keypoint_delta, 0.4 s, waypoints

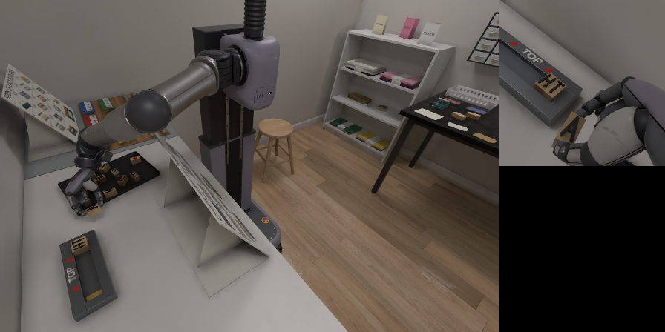R -434 543 453, 35 90 -27, -68 4 -73, 19, tips 13 17 104, 12 60 105, 5 37 53, -8 35 47. Base. Camera 1416, 3 63 78, 100 -4 0

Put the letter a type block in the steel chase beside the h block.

R510508397498495482514498509t501513497i502488498m500500500r500499501 B500500500
